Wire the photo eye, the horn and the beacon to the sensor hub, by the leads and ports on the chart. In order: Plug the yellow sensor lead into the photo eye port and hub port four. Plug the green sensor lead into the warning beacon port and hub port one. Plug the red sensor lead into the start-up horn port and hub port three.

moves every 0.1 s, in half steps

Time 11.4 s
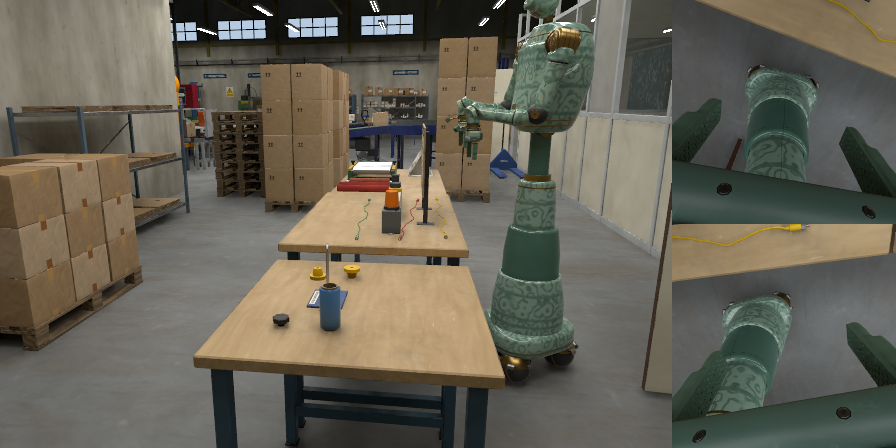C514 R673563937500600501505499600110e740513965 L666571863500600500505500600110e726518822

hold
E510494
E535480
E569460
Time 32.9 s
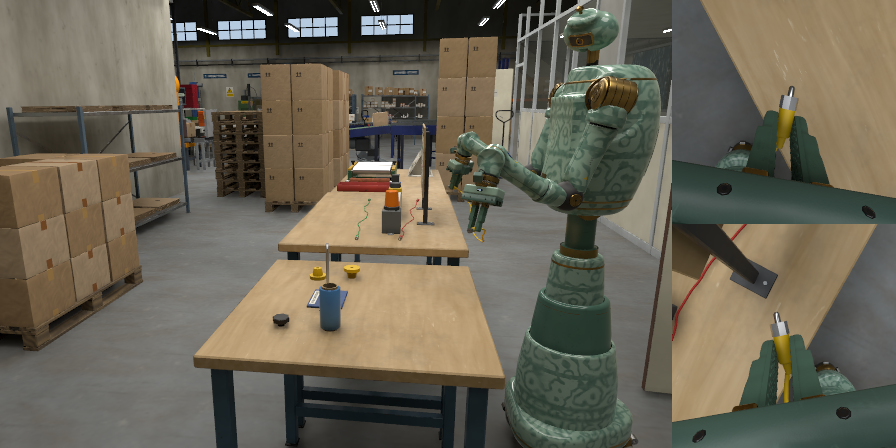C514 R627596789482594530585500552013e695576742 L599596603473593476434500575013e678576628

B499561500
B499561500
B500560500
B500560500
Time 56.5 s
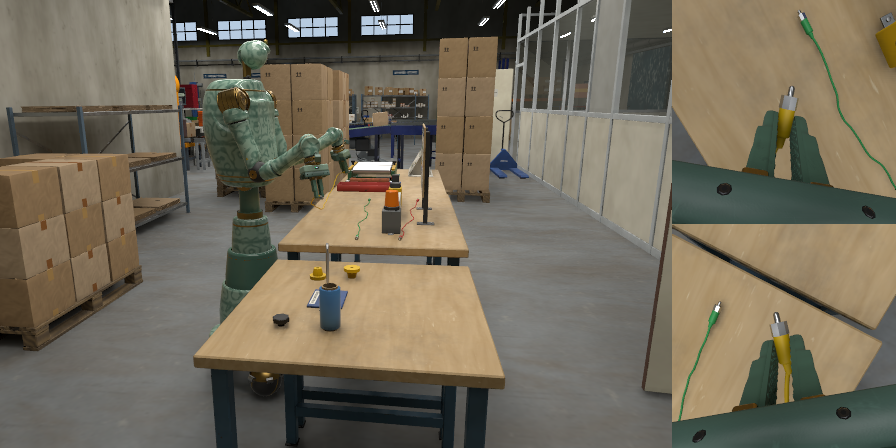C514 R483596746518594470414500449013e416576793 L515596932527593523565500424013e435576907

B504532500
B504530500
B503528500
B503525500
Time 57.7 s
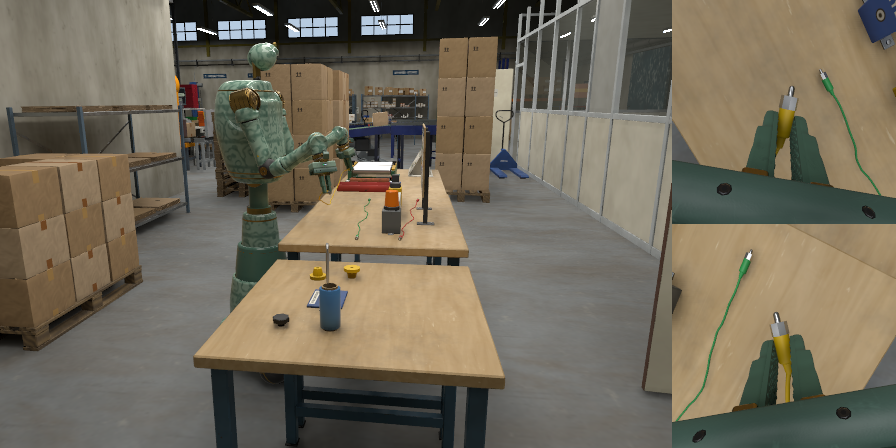C514 R491596771518594470414500449013e423576819 L522596957527593523565500424013e442576933

hold
hold
hold
E497500
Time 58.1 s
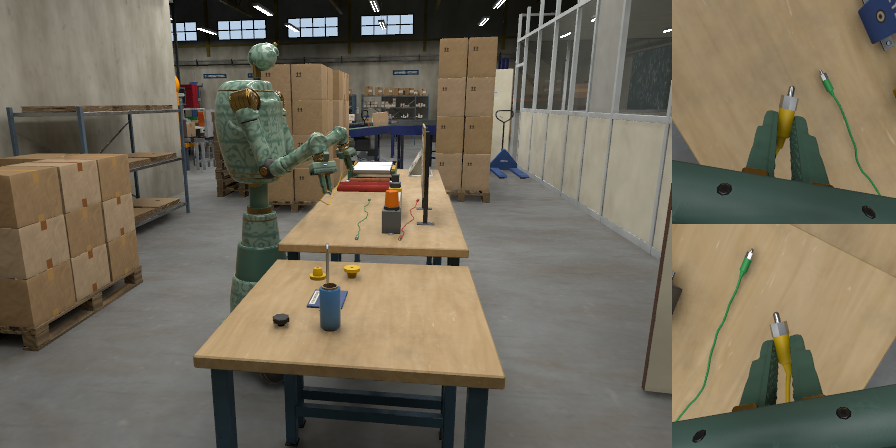C514 R491596771518594470414500449013e423576819 L522596957527593523565500424013e442576933

E479501
E448504
E414506
E390508
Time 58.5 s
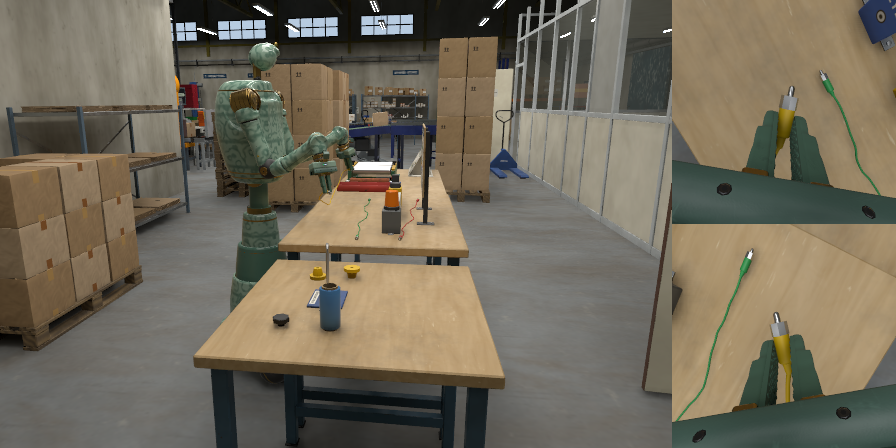C514 R491596771518594470414500449013e423576819 L522596957527593523565500424013e442576933

E383509
E396508
E426506
hold
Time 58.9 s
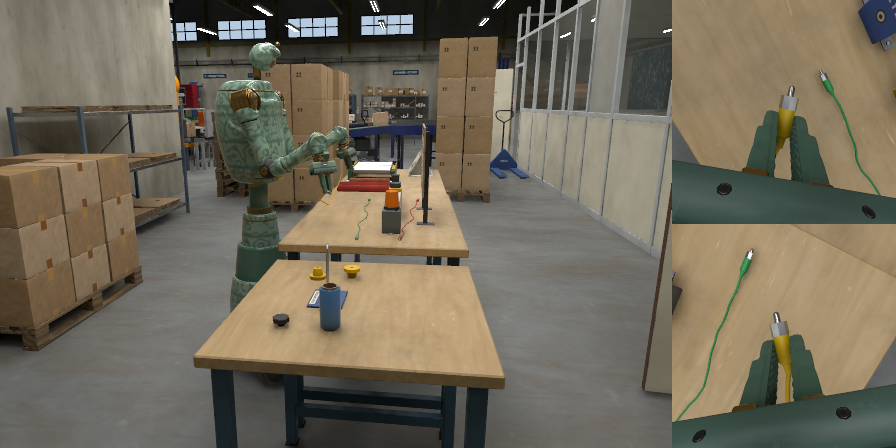C514 R491596771518594470414500449013e423576819 L522596957527593523565500424013e442576933

hold
hold
hold
hold
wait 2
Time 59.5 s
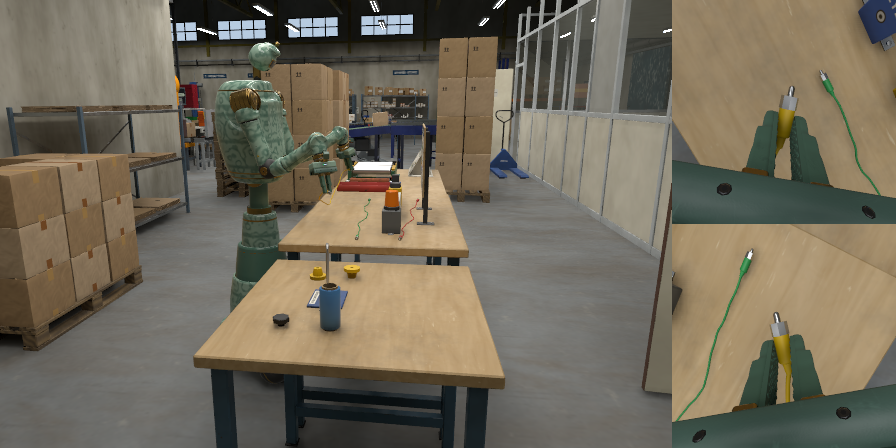C514 R491596771518594470414500449013e423576819 L522596957527593523565500424013e442576933

R500504500 L500504500
R500514500e500514500 L500514500e500514500
R498528500e502530502 L498528500e502530498
R498540500e500542502 L498540500e500542498
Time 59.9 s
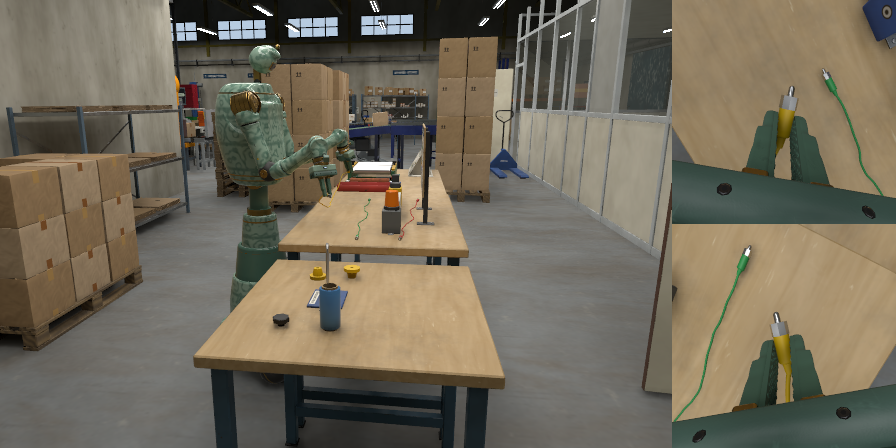C514 R491599771518594470414500449013e423579819 L522599957527593523565500424013e442579933

R500550500e498544498 L500550500e498544502
R500550500e498544498 L500550500e498544502
R498544500e500544500 L500544500e500544500
R500542500e502544500 L500542500e502544500
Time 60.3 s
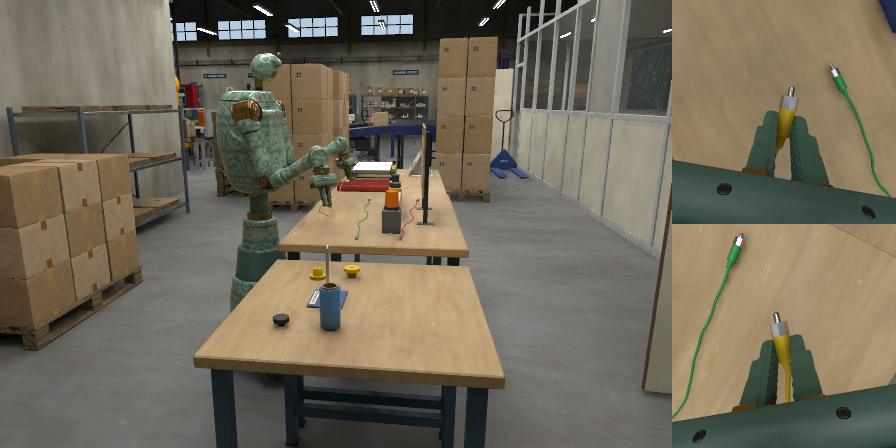C514 R491611771518594470414500449013e423588819 L522611957527593523565500424013e441588933

R500542500e502544500 L500542500e502544500
R500540500e504544502 L500540500e502544498
R500540500e504544502 L498540500e502544498
R500542500e504544502 L498542500e502544498
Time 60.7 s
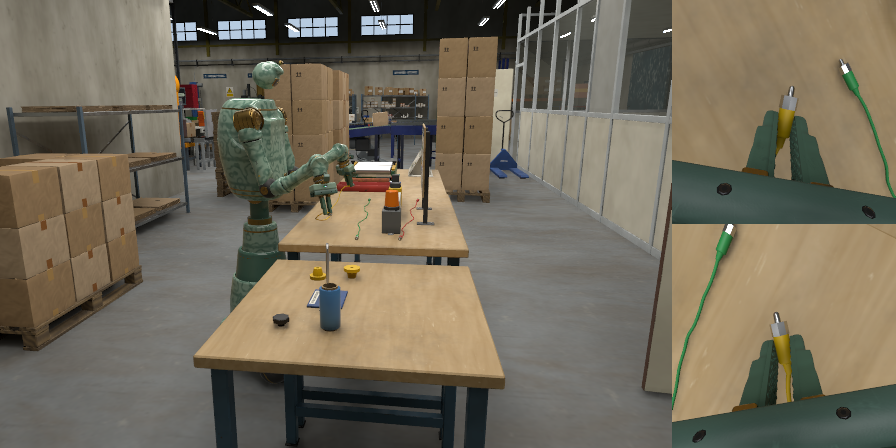C514 R491619771518594470414500449013e423598819 L522619957527593523565500424013e442598933

R498540500e504544502 L500540500e504544498
R498540500e504544502 L500538500e503544496
R500536500e506544503 L500536500e505544495
R500528500e513542505 L500528500e509542491
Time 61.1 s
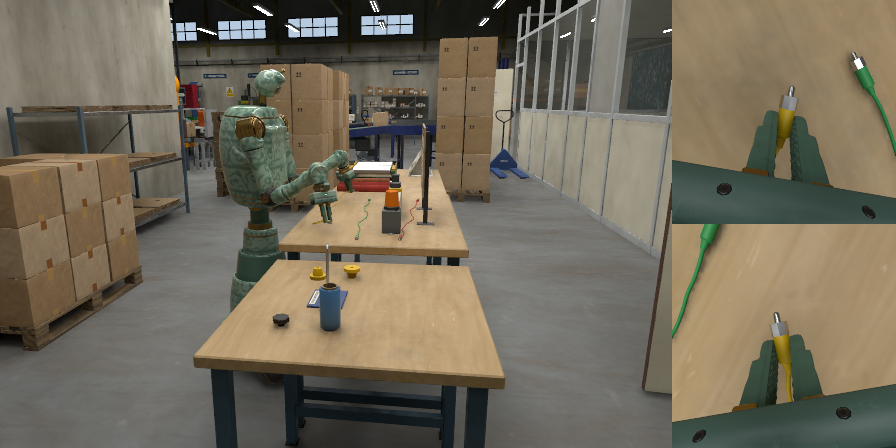C514 R491628771518594470414500449013e424607819 L522628957527593523565500424013e442607932

R500514500e509528505 L500516500e507528493
L498504500
hold
hold
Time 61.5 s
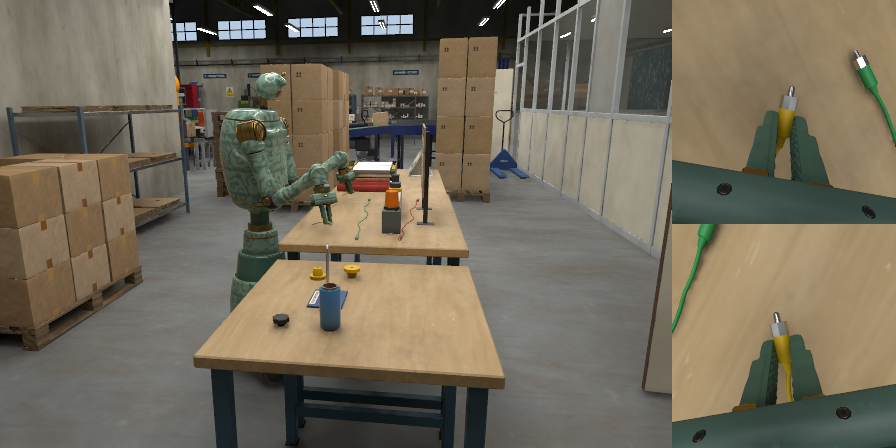C514 R491629771518594470414500449013e425611820 L522629957527593523565500424013e443611931

hold
hold
R508500513500496500500 L506500501500504500500
R518500530500490500500 L515498504500510500500
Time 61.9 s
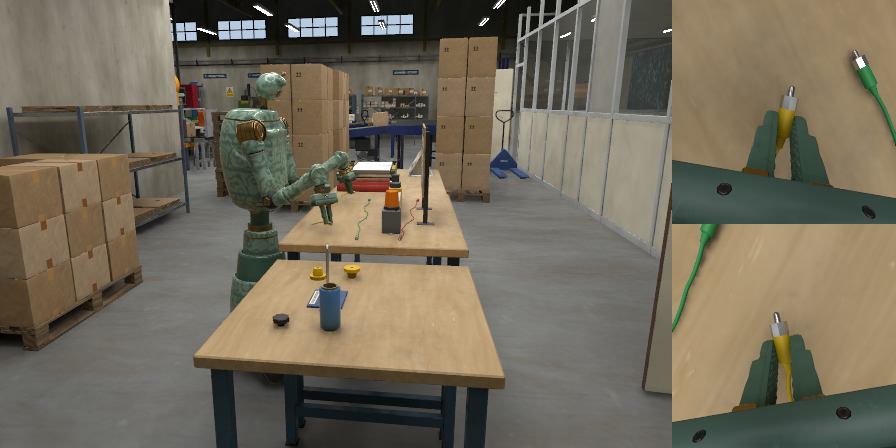C514 R492629773518594470415500447013e425611820 L523629957528593523563500423013e444611932

R535498556500482500500 L529498507500518500500
R549498575500476500500 L541498509500524500500
R559496588500472498500e514494516 L546498511500528500500
R561498591500470498500e518494514 L545496509498530500500
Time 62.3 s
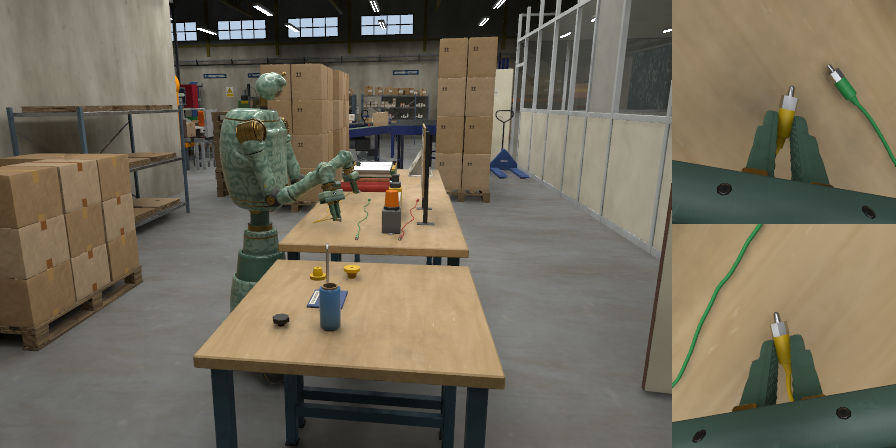C514 R503629789524593474426500433013e428610824 L531629959531594518548501413013e449609938

R560498594502470500500e522492514 L543496507498530498500
R560498594502468500500 L541496509500530498500
R560496594500468498500 L541496509500530500500
R560496594500470498500 L541496507500530500500
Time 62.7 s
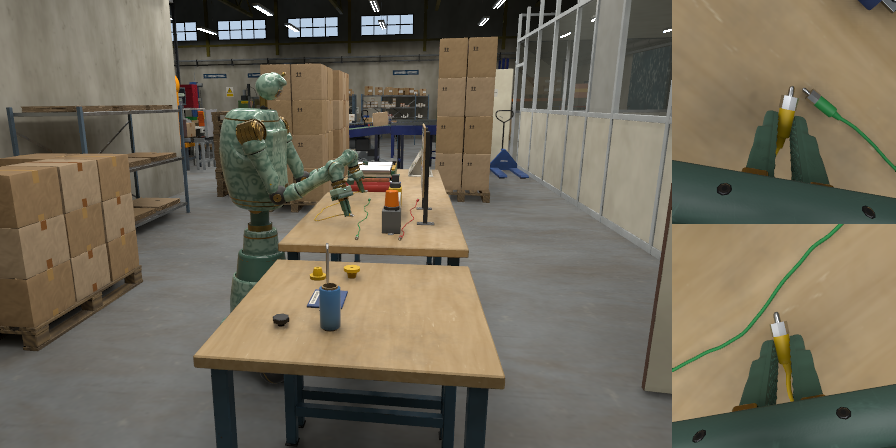C514 R514629806528593479441500419013e433608827 L539629961534594511530500405013e455607946

R560496594502470500500 L539496507500530500500
R560496594502468500500e539480507 L539496507500532500500
R560498594502468498500e541478503 L541496507500532500500
R560498594500470498500e545472507 L543498509500530498500
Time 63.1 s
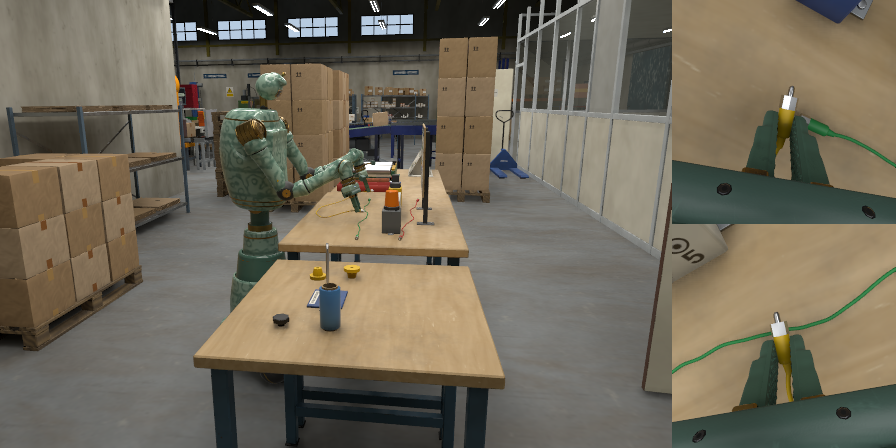C514 R528628829533593486463500407013e441603830 L549628963535594502505500400013e462602953

R561496593500470498500e550468510 L545498509498528498500
R561498589502470500500e551462508 L547498508498528500500
R559502574502474500500 L547500504500522500500
R555504554502482498500 L542504501500514498500
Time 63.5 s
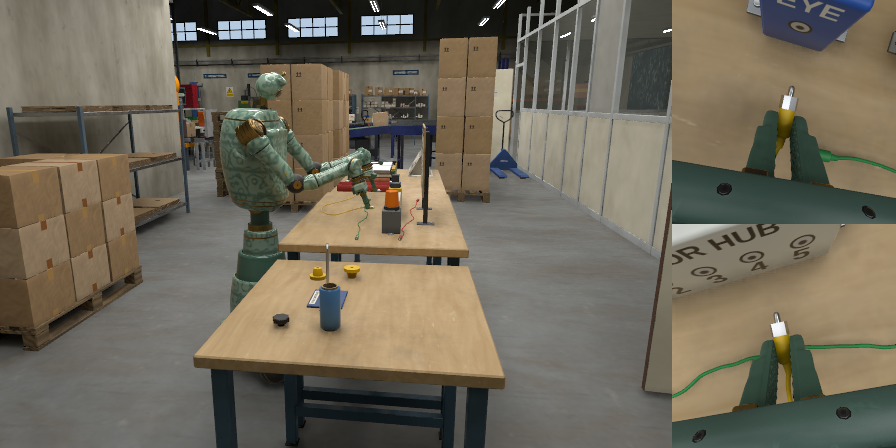C514 R541628846535594493482499402013e452595832 L559628964534594495487500401013e470595958

R542506529502490498500 L530506500
R527504511 L520502498500502500500
R512500503502498500500 L510500497
R504500500
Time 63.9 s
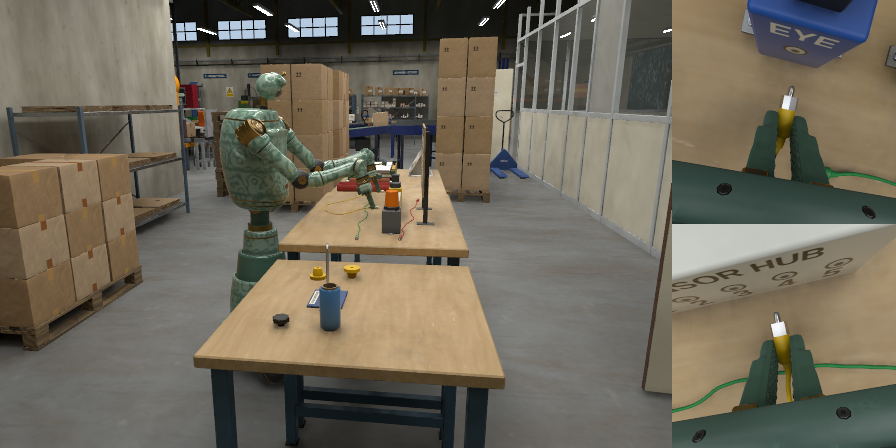C514 R546629849535593494485500401013e458590832 L563629964534594494485499401013e474592958

L498500500
hold
R500498498 L500498500
R505496491 L508498501502500500500
R510494483 L518496502
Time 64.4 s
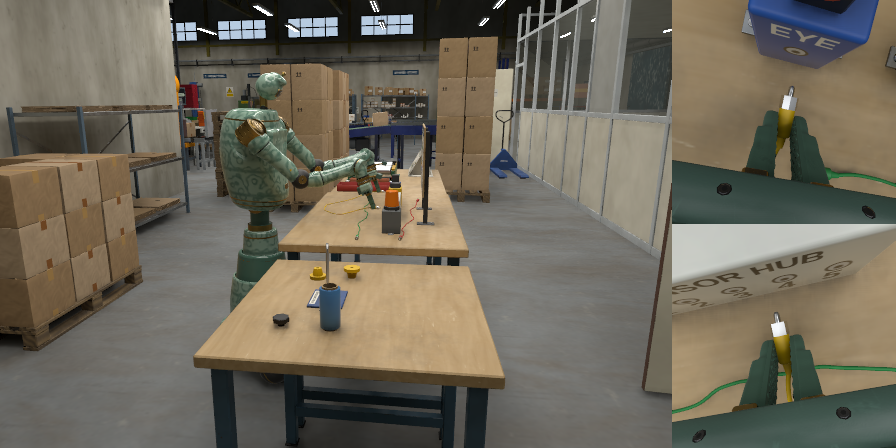C514 R547629848535593495485500401013e459589832 L564629964534594495485500401013e474591958

R514496480 L524496501
R516496480 L522496501
R514496486 L518496500
R513496494 L514498498
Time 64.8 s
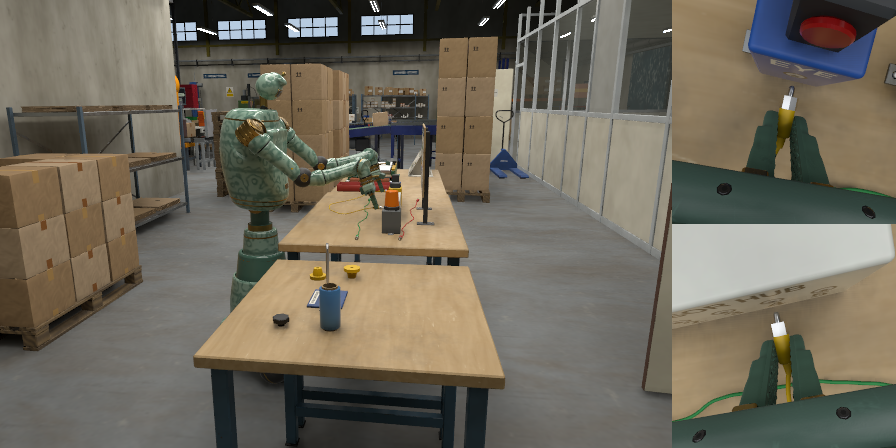C514 R550629845535593495485500401013e461587829 L568629965534594495485500401013e479587958

R514498498 L514498498
R514498498 L514498498
R514498498 L514498498
R516498496 L516500498
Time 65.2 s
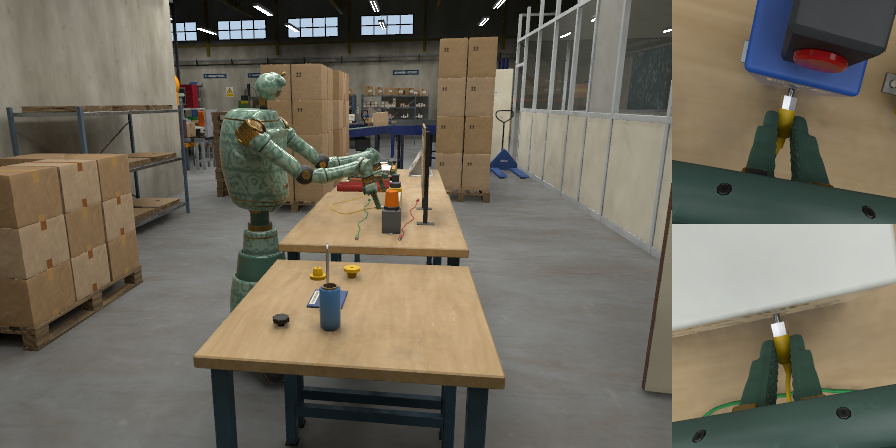C514 R553628845535594495486500401013e464584829 L571629964534594495485500401013e481584957

R518498496 L520500498
R520498496 L522500497
R524498495 L526502497
R524498495 L530502494
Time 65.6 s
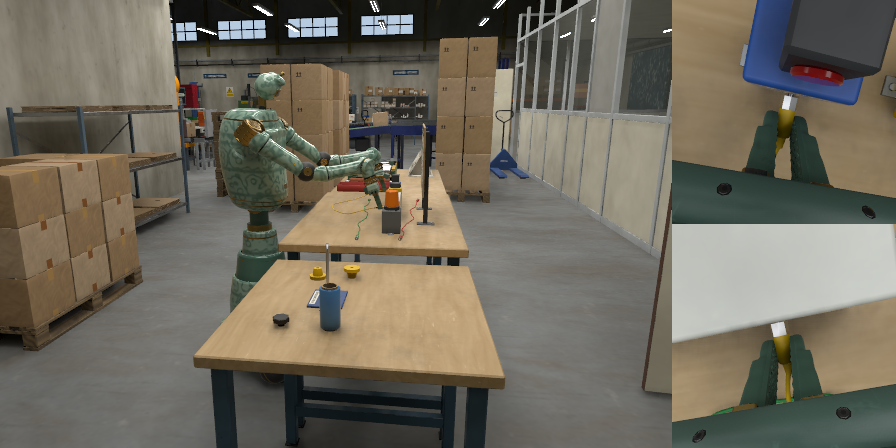C514 R554628844534594495485500401013e467580829 L573628964533594495485500401013e484581957

R522498495
hold
hold
R512500497 L514502496
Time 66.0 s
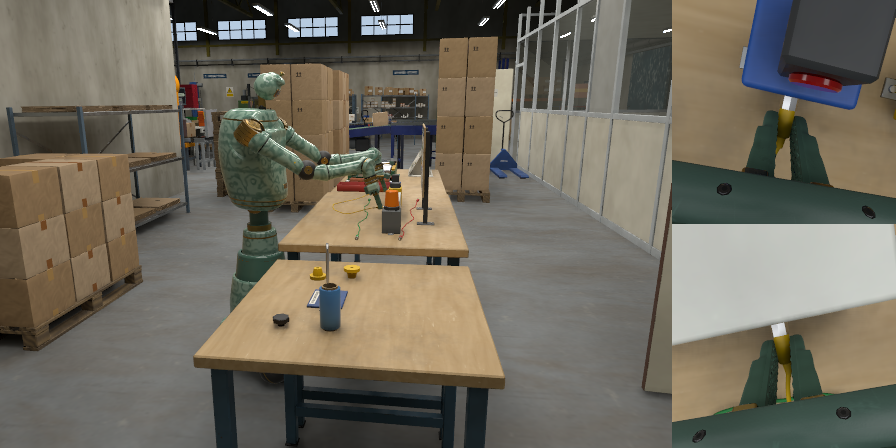C514 R554628844533594495485500401013e467579829 L573628964532594495484501401013e485580957

R504500498 L504502500
R498500498 L498502500
R496498498 L496502498
R496498498
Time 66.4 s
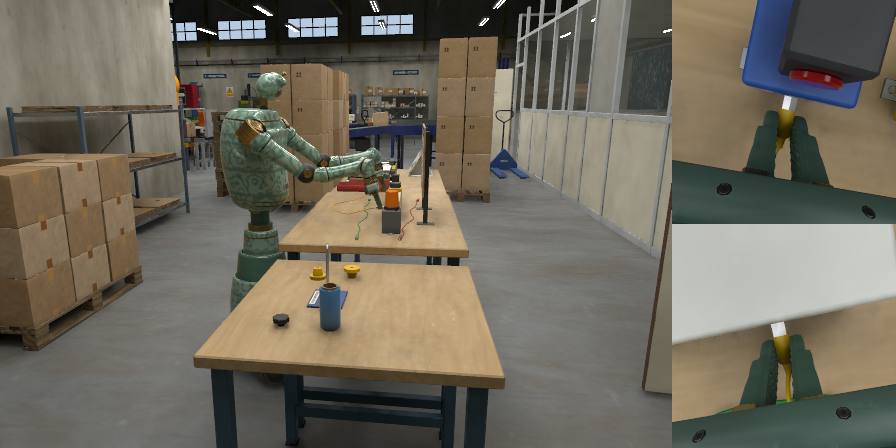C514 R554628844535594495485500401013e465583829 L573629964534594495485501401013e482583957

hold
hold
R498498498498500500515 L496500498500500500515
R500498498
